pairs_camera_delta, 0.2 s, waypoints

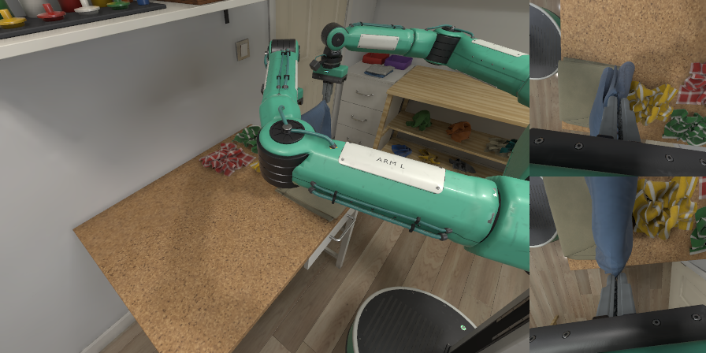R 230 -289 961, 4 75 66, -80 -37 47, 2. L 59 -169 824, 4 76 65, -73 -42 54, 3. Base. Camera 1555, -4 -75 -66

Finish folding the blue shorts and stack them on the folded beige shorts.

R: position x=-1 y=+0 z=-1 rotation rx=+0.1 ry=+0.0 rz=-0.1 grip=-2 | L: position x=-1 y=+0 z=-1 rotation rx=+0.0 ry=-0.1 rz=-0.1 grip=-2 | base forward=+1 left=-33 turn_left=+0.7
